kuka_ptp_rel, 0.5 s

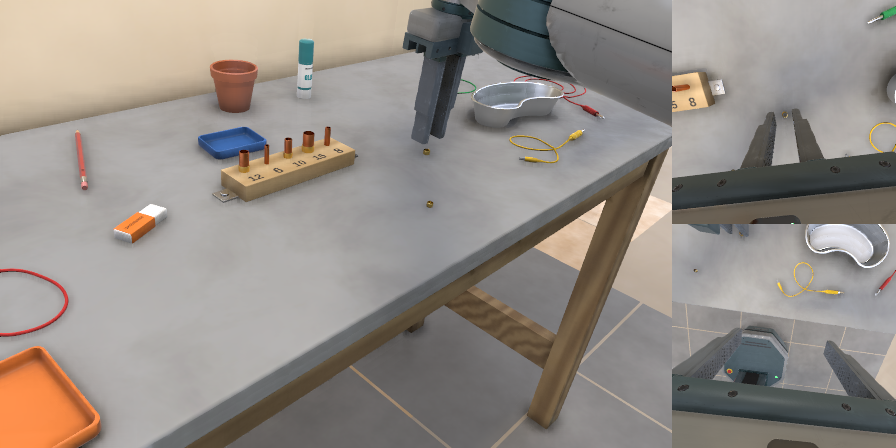R joints 115 35 -89 99 113 -102 67, 567 -171 1070, 0 0 -100, 0 -100 0, 128. L joints 96 -1 -93 49 94 -90 50, 756 -37 886, 5 1 -100, 0 -100 -1, 26. Torso joints 575. Camera 303 601 1194, 59 -61 -52, -68 -73 8

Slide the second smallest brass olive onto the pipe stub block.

L: PTP_REL {A1 -0.05, A2 -0.24, A3 0.03, A4 -0.54, A5 -0.05, A6 -0.03, A7 -0.29}
